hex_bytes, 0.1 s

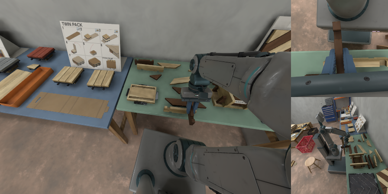R 220 427 209, 7 93 -36, -99 11 10, 13. Base. Camera 1320, 0 83 56, 100 0 0

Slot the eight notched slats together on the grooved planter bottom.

7EC8A47EA7938068D6FFE800800800
